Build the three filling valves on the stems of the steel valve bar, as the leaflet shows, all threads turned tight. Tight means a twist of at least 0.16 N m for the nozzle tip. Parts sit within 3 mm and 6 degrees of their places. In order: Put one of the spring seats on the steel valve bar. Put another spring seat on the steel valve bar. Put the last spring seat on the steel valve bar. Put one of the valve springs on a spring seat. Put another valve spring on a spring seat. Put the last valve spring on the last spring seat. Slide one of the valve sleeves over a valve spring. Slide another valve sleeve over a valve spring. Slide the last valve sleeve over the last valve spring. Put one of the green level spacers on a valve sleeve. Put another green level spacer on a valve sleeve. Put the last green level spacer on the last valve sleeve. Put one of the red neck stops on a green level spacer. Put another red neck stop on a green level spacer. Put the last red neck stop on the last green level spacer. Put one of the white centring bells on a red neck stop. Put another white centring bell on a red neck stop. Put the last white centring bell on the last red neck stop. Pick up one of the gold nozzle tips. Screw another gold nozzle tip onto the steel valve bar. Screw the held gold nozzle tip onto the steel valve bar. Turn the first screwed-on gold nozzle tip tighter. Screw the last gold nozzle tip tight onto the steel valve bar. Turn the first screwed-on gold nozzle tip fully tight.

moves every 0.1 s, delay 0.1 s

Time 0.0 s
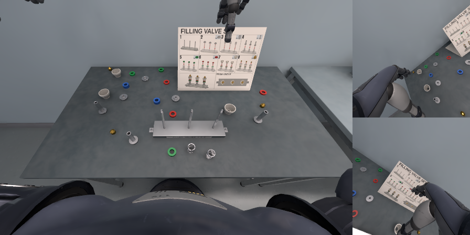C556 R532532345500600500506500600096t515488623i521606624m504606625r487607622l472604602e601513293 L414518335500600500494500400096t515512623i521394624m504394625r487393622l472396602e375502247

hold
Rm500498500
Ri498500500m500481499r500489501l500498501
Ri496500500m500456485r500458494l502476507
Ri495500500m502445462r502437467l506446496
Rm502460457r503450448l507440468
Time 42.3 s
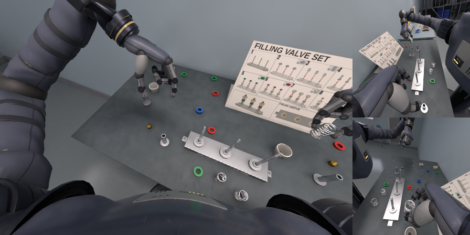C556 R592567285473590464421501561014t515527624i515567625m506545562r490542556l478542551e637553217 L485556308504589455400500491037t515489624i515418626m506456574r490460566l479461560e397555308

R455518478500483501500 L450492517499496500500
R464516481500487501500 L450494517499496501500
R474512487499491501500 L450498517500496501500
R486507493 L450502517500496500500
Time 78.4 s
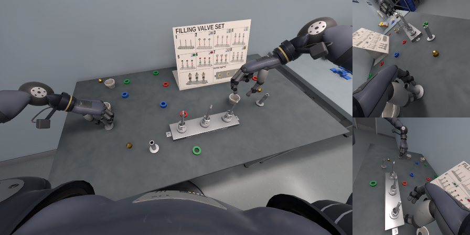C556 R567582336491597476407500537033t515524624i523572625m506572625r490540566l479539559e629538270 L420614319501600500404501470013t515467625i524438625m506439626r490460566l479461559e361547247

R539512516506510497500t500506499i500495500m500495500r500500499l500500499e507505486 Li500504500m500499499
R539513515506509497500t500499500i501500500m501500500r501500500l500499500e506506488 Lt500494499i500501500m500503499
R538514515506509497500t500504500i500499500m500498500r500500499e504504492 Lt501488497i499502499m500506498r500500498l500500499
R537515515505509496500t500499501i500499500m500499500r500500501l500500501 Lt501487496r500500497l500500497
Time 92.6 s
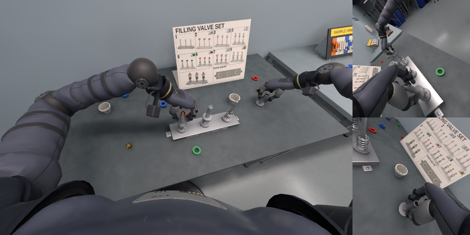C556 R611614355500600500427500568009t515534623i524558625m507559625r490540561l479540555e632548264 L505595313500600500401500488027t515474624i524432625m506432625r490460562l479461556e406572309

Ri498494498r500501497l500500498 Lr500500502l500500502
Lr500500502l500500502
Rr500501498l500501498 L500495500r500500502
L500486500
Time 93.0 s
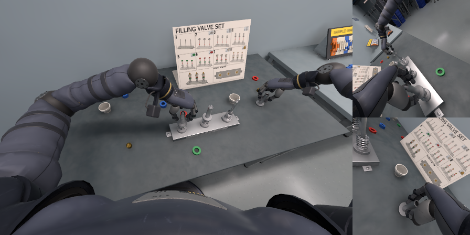C556 R611614355500600500427500568009t515534623i523559625m506558625r490541558l479540553e632548264 L505595313500600500401500488027t515475624i524432625m506432625r490460565l478461559e406572309

L500475500l501500501
Rr499501499l500501499 L500466500
R499496500 L500466500
R499491500 L500473500
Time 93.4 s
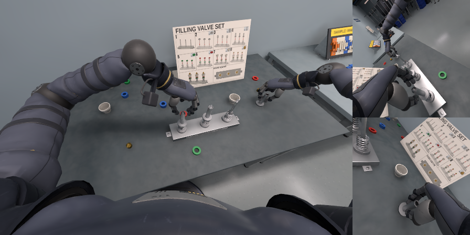C556 R611613355500600500427500568009t515534623i523559625m506558625r490542557l478541551e632548264 L505581314500600500401500488027t515475624i524432625m506432625r490460566l479461560e408565313

R500487500i499493498r500501499 L500483500
R500486499
R499489499
hold
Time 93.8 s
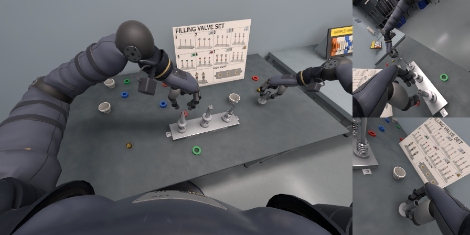C556 R611609355500600500427500568009t515534623i524558625m506558625r490542556l478542551e633547264 L505577314500600500401500488027t515475624i524432625m506432625r490460566l479461560e409562314

hold
hold
Lt501501501i500498501
R500499500 Lt500509502i499488503m499508496
Lt500522502i497476502m499521478
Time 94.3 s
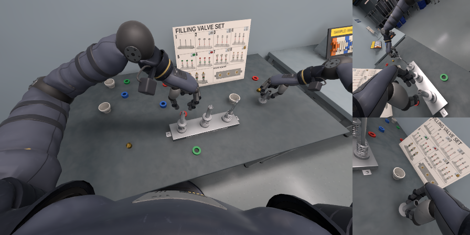C556 R611608355500600500427500568009t515534623i524558625m506558625r490543556l478542551e633547263 L505577314500600500401500488029t515476625i524430626m506432625r490460566l479461560e409562314

Lt500529499i495472499m499522462
Lt501528497i495475496m500513462
Li496486497m500505476
Lt500508498i496494498m501502491
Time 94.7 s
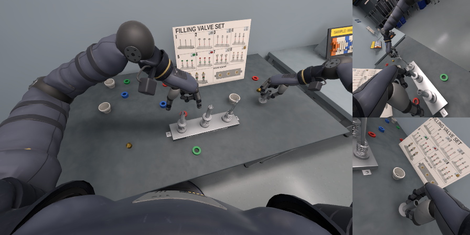C556 R611608355500600500427500568009t515534623i524558625m506558625r490543556l478542551e633547263 L505577314500600500401500488066t515508624i518397625m505456583r490460566l479461560e409562314

Lm501501494
Lm501499496
R498494499 L499496500499498500500t500488501i500508501
R496484498500498500500 L498491502499494500500t500484500i500511502
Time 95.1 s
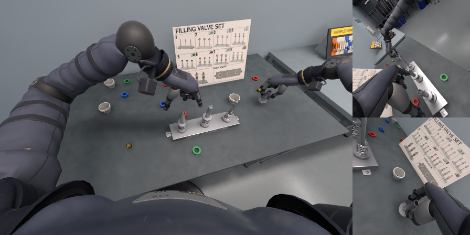C556 R611607355500600500427500568009t515534623i524558625m506558625r490543556l478542551e633546263 L505576314500600499401500487067t515509624i515397625m506456575r490460566l479461560e409562313

R488474494500496500500 L496493510498488500500t500486497i500512501
R477468488500495500500 L492501520498484499500t500489492i500513492
R470466484500494500500 L488509527498482499500t500488484i499511489
R467465483500494500500e502489491 L486512530497482499500t500491487i500511483e486503492
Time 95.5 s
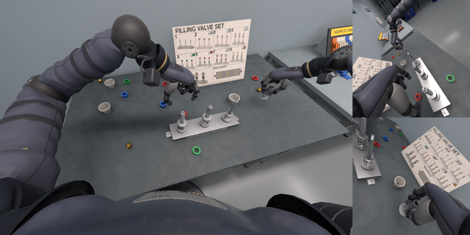C556 R602595351500600500422500563009t515534623i524558625m506558625r490543556l478542551e634544260 L502576321501600497406500466038t516489616i515416619m506456575r490460566l479461560e406561312

R467465483500494501500 L487513531497482499500i500503493
R468466483500494501500 L488513531498481499500t500498497i501504494
R468468482499493500500 L488513531498481499500t500498500i500501501m500500499
R466469482499493500500 L488513531498481498500t500499499i500502497
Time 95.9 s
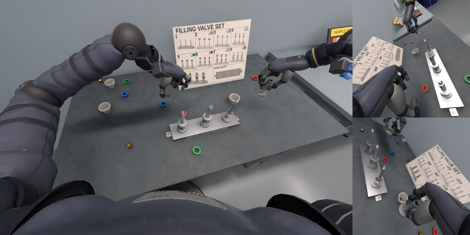C556 R590582344500600501418499557009t515534623i524558625m506558625r490543556l478542551e634540258 L498581333504600493417500444030t516484607i516422609m506456575r490460566l479461560e402563310

R462472481500493500500 L488512531499481498500t500498500i500501500
R460477480500493501500 L487513531499481498500t501496499i501504499m500500498r500500498l500500498
R459484479499493501500e497490505 L488513530498482498500t500501499i500500499m500500501r500499500l499500500
R459491479499493500500 L488512531499482498500t500502500r500500501l500500501
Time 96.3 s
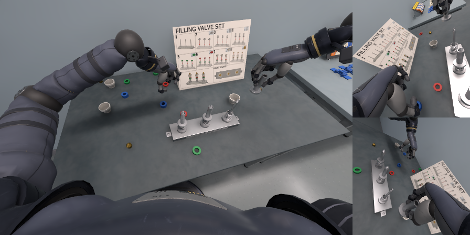C556 R574571336500600501412499547009t515534623i524558625m506558625r490543556l478542551e634538258 L493587347509599492436500423026t516481607i516424609m506456573r490460565l479461559e400566308

R463498481500494500500 L488512531499481498500r500500501l500500501
R472503485500496501500 L488513531499481498500t500501500
R484504491500497501500 L489513530499482498500
R494502496 L489513530500482498500
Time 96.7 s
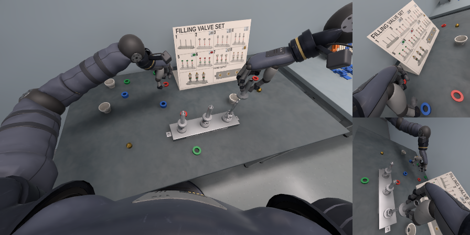C556 R559571328500600500408500540009t515534623i524558625m506558625r490543556l478542551e633535261 L487593362516599493463499407029t516484607i516423607m506456575r490460566l479461560e401569308

L488513531500481497500
R500499500 L488513531500481497500e505503502
L488512530500481497500
L488512530500481498500
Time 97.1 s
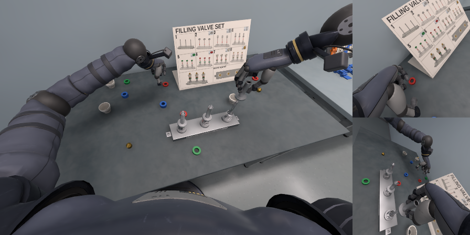C556 R559571328499600500408499540009t515534623i524558625m506558625r490543556l478542551e633535261 L482599376521598497491499400029t516484607i516423607m506456575r490460566l478461560e404571308

L488513530500481498500
L488513530501482498500
Rt502510497i498492497 L488512531501482497500
L488512531501481497500
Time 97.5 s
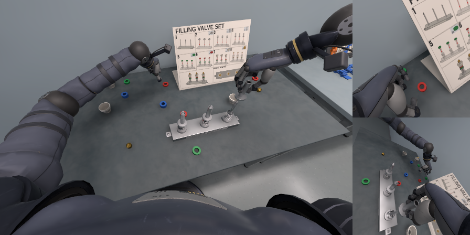C556 R559571328499600500408499540009t515534623i524558625m506558625r490543556l478542551e633535261 L477604388524597503515499401029t516484607i516423607m506456575r490460566l478461560e407573310

L488512530502481498500
L489512530502481498500
L489512530502481497500e521499509
L488512531502481498500
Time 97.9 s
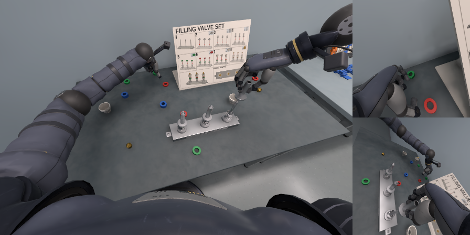C556 R559571328499600500408499540009t515534624i523558625m506558624r490543556l478542551e633535261 L472610402526596511543499410029t516484607i516423607m506456575r490460566l478461560e415575313

L488512531502481498500
L489512530502482498500
L490510527502484498500
L493507521502487499500
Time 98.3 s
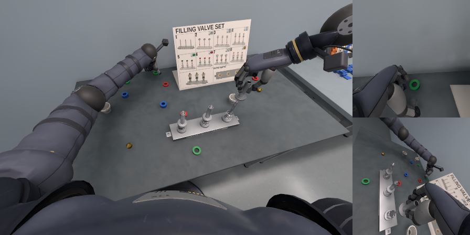C556 R559571328499600500408499540009t515534624i523558625m506558624r490543556l478542551e633535261 L467615415525595520566499424029t516484607i516423607m506456575r490460566l478461560e427574317

L496504512502492500500
L498501505
L499499501501499500500
hold
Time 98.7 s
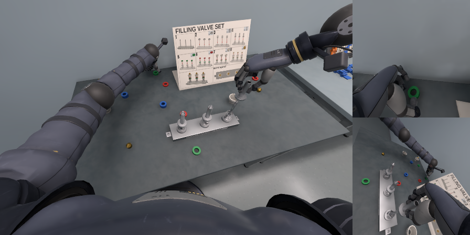C556 R559571328499600500408499540009t515534624i523558625m506558624r490543556l478542551e633535261 L465617420524594525573500431029t516484607i516423607m506456575r490460566l478461560e435572318

hold
R499504499499500500500 L500508500
R499509499499500499500 L500516500t500499500
R499513499 L501519500t500497500i500503500m500500499r500500499
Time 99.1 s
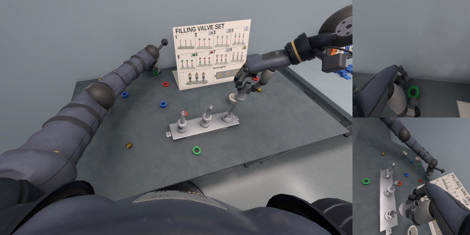C556 R558573328500600500408500540009t515534624i523558625m506558624r490543556l478542551e633535261 L465619420524594525573500432029t516484607i516423607m506456575r490460566l478461560e435572318

R499515499 L500516500t500498500r499500500
R500519499 L500509499t501495499i501510500r499500500
R500523499 Li501505500r500500501
R500529500e501505499 Lt501496500i501505500m500500501
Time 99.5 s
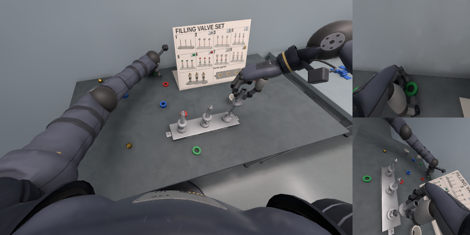C556 R558580327500600499408501540009t515534624i523558625m506558624r490543556l478542551e633537261 L466624420524594525573500431022t516480606i517429608m506456574r489460566l478461560e437575318

R500533500 L500500500t499502500i500501500
R500529499 Lt499500500i500503499m500500499r500500499l501500499
R499521499t501508498i499494498m500497499 Lt500497499i501505498m500500497r500500497l501500497
R499510499t500503500i500498500m500499500 Lt501494499i501506498
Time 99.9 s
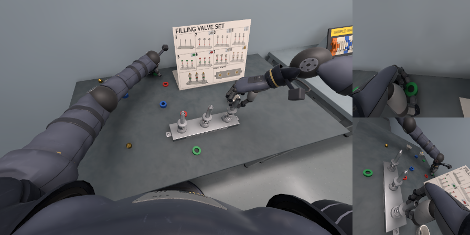C556 R558594327500600499408500540009t515534624i523558625m506558624r490543556l478542551e633541261 L465624420524594525573500431020t516479606i517432607m506456573r490460565l479461558e437575318

R499503499t500499500i500501500m500501500 Lm500500497r500500497l501500497
Rt501498500i500503500m500502500 Lt501493498i501508498m500500497r500500497l501500497
Rt501497500i500504500m500503500 Lm500500497r500500497
Rt501496500i500505500m500504500 Lm500500497r500500497l500500498
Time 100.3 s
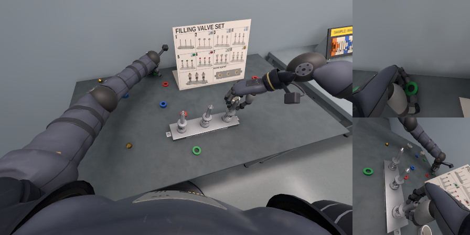C556 R558595327500600499408500540015t515531624i523561625m505560625r490543556l478542551e633541261 L466624420524594525573500431018t517477607i517431608m506456569r490460561l479461555e437575318

Rt500495500i500507500m500508500r500500503l500499501 Lt500494498m500500497r500500497l500500498
Rr500499504l501498505
Rm501504500r500498507l500499504 Lm500500497r500499498l500499498
Ri500502500r500499504l500499503
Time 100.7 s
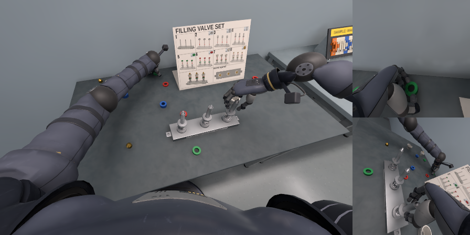C556 R558595327500600500408500540026t515526624i523567625m506568625r490542559l478540554e633541261 L466624420524594525573500431018t517477607i517431608m506456566r490460559l479461553e437575318

Rr500501503l500500502 L500499500
Rr500500502 L500494500m500499498r499499499l500499499
Rr500500502l501500502 L500489500
L500487500
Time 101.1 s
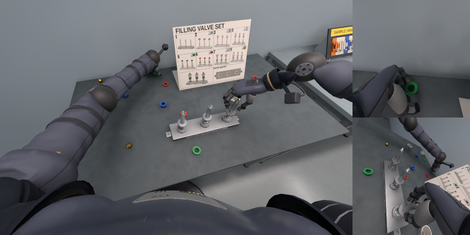C556 R558595327500600499408500540027t515526624i523568625m506568625r490541564l478540557e633541261 L465622420523594525573500432019t517477607i517431608m506455563r490459557l478459551e436574318

R500498500r500500502l500500502 L500488500r500499499l500499500
R500490500r500499501 L500493500
R500481500r500499501l500500501
R500471500 L500500499
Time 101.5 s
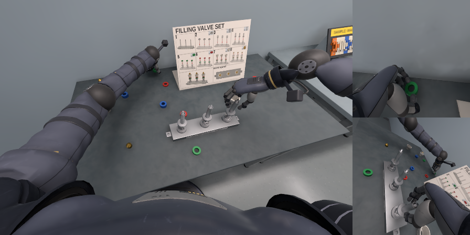C556 R558592327500600500408500540027t515526624i523568625m506568625r490541566l478540559e633541261 L466619420524594525573500432019t517477607i517431608m506455563r490458556l478458551e436573318

R500464500
R499468500
R500478500e499491500
R500489500
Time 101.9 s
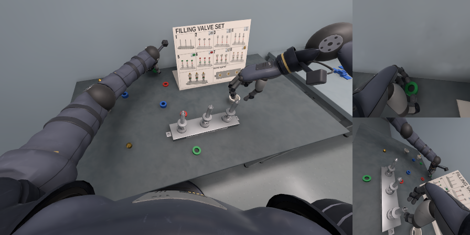C556 R558579327500600500408500540027t515526624i523568625m506568625r490540566l478540559e633538261 L466619420524594525573500432019t517477607i517431608m506455563r490458556l478458551e436573318

hold
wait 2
Rt500498501i500502501
Rt500491502i499511503m499493496
Rt500478502i496522502m499479478
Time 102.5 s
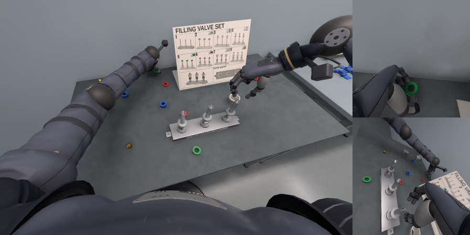C556 R558577327500600500408500540029t514524625i523570626m506568625r490540566l478540559e633536261 L466619420524594525573500432019t517477607i517431608m506455563r490458556l478458551e436573318

Rt501469499i496531498m499477462
Rt501472497i495525496m502488461
Ri495514496m501496473
Rm500500488
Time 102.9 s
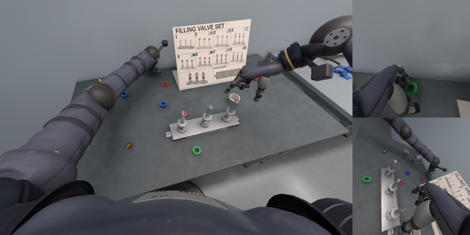C556 R558577327500600500408500540067t515492624i518603625m506545582r490540566l478540559e633536261 L466619420524594525573500432019t517477607i517431608m506455563r490458556l478458551e436573318

Rm500499495
hold
R503495499 L501495498500502500500
R508488497 L502487494500506500500e484496499
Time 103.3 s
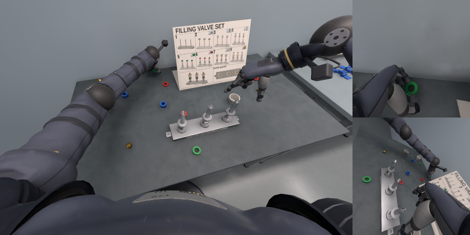C556 R558577327500600499408500540069t515488623i515602625m506544574r490540566l478540559e633536261 L466619420524594525573500431019t517477607i517431608m506455563r490458556l478458551e436573318

R519486492 L505483483500510500500
R534489486 L511484467500514500500
R545493482 L515486455499517500500
R549495481 L517485452499518500500
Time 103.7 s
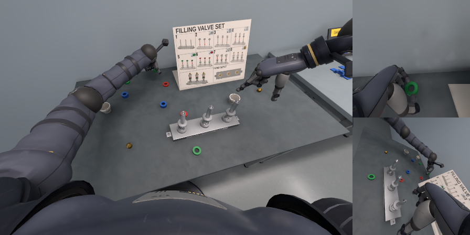C556 R570572323500600500408500540069t515488623i515601625m506544574r490540566l478540559e635538254 L469612410527594521560500420019t517477607i517431608m506455563r490458556l478458551e425574316

R550496481 L517486452500518500500e467504486
R550496482 L517488452500517499500e470501487
R549495482 L517487453499518499500
R549495481 L519486453499518500500
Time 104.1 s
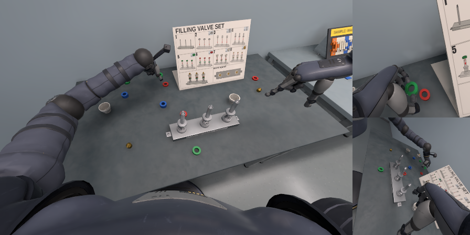C556 R591570315500600500408500540069t515488623i515601625m506544574r490540566l478540559e638544239 L477606389532594514538501407019t517477607i517431608m506455563r490458556l478458551e410576310

R543495483 L522486455499518500500
R533497487 L525486458499519500500
R521498493 L529486462499519500500t499494497r500499499
R509499498 L532486466499519499500e503494504
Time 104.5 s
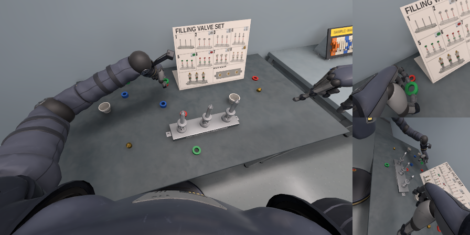C556 R608568308500600500408500540069t515488623i515601625m506544574r490540566l478540559e638548230 L488600367534594503508501400019t517477607i517431608m506455563r490458556l478458551e403576307

L536486469499519499500
R499500500500500500500 L540486472499519500500
R500500500 L544486476500518500500
L546485480500518500500
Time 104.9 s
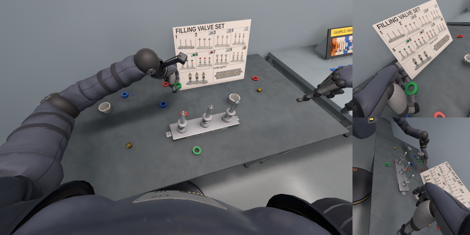C556 R609568308500600500408500540069t515488623i515601625m506544574r490540566l478540559e638548229 L506594355533594493480500402019t516477607i517431608m506455563r490457556l478458551e411574311

L547486482500518500500
L547486484500517499500e534491514
R499500500 L547487483500517499500e535490513
L547488482500518500500
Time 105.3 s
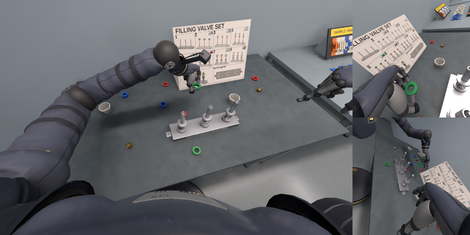C556 R609568308500600500408500540069t515488623i515601625m506544574r490540566l478540559e638548229 L524588348531594486458500409019t516477607i517431608m506455563r490457556l478458551e422572316

L547489480500518500500
L546489478500517499500
L545491476500517499500
L543493473500517500500
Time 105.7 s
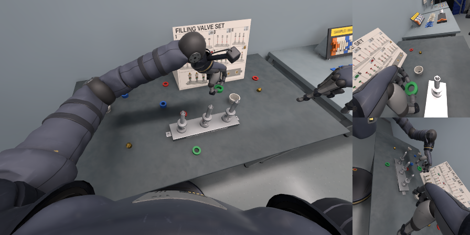C556 R609568308500600500408500540069t515488623i515601625m506544574r490540566l478540559e638548229 L544584338526594478435500424019t516477607i517431608m506455563r490457556l478458551e438568320

L536495474500515500500
L527497479500512499500
L516499487500507499500
L506500494
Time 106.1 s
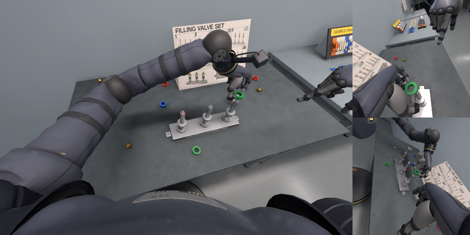C556 R609568308500600500408500540069t515488623i515601625m506544574r490540566l478540559e638548230 L559582328520594473420500440019t516477607i517431608m506455563r490457556l478458551e454566320

hold
hold
hold
hold
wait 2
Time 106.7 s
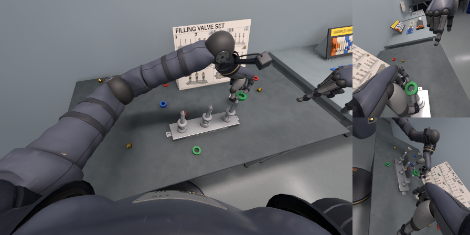C556 R609568308500600500408500540069t515488623i515601625m506544574r490540566l478540559e638548229 L559582327521594473420500440019t516477607i517431608m506455563r490457556l478458551e454566320

hold
hold
hold
hold
L499499500500501500500
hold
L500500500500500500500
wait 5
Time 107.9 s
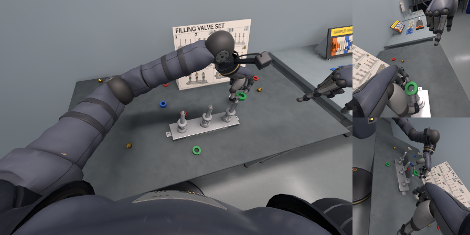C556 R609568308500600500408500540069t515488623i515601625m506544574r490540566l478540559e638548229 L559582327521594472420500440019t516477607i517431608m506455563r490457556l478458551e454566320

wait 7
L499506501
L499512501
L499517501e496506499
L499520500
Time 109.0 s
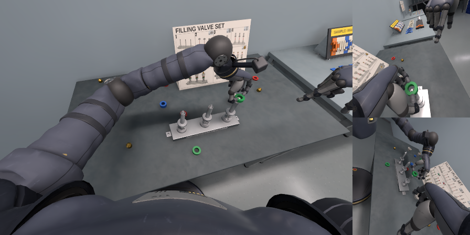C556 R609568308500600500408500540069t515488623i515601625m506544574r490540566l478540559e638548229 L559586328520594472420500440019t516477607i517431608m506455563r490457556l478458551e453568319

L500527500
L500534499
L500532500
L500526500t500496499i501507498
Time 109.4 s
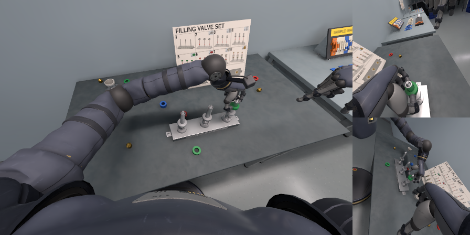C556 R609568308500600500408500540069t515488623i515601625m506544574r490540566l478540559e638548229 L559598328520594472420500440019t516477607i517431608m506455563r490457556l478458551e452574318

L499515500t500499499i500502499
Lt500501500i500499500
Lt500502500i500498500
Lt500504501i500497500
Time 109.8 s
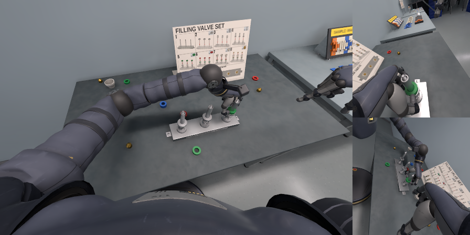C556 R609568308500600500408500540069t515488623i515601625m506544574r490540566l478540559e638548229 L559603328521594472420500440020t516478607i517430608m506455563r490457556l478458551e451578317

Lt499505500i500496499
Lt499505500i499493499m500501505r500500503l501502502
Li499495500m500501506r500501504l500501502
Lt500501500m500500506r500502507l501502505
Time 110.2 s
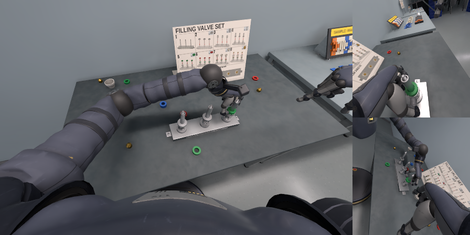C556 R609568308500600500408500540069t515488623i515601625m506544574r490540566l478540559e638548229 L559603328521594472420500440028t515483607i516424608m506456566r490458557l478459552e451578317

Lm500500506r500501504l500500504
Lm500501505r500500504l500501502
Lr500500502l500500502
Lm500500502r500500502
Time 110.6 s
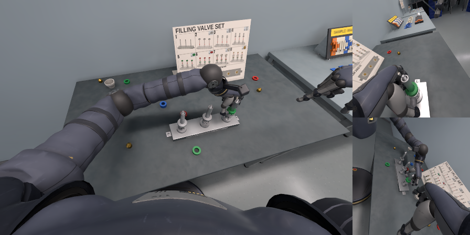C556 R609568308500600500408500540069t515488623i515601625m506544574r490540566l478540559e638548229 L559603328521594472420500440029t515484607i516422608m506457574r490459564l478460557e451578317

Lr500500502
Ll500500502
Lr500501501
Lr500501501
Ll501501501
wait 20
R490506498500498500500t500505501i500499500 L496493502500499500500
R478513496499495500500t500514501i500491500 L489488505500498500500
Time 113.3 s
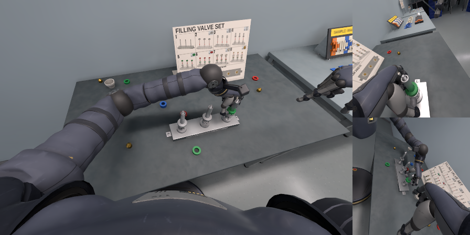C556 R608568308500600500408500539069t515488623i515601625m506544574r490540566l478540559e638548229 L558603328520594472420500440029t515484607i516422608m506456574r490460566l479461560e451577317

R467520494499493500500t500515500i500490500 L475492512500496500500
R459523493499491500500t500512496 L463500519500495500500
R456526491499490501500t500510489i500491488 L456504523500495500500
R455527491499490501500t500511484i500489483 L454505524500496500500e460502496
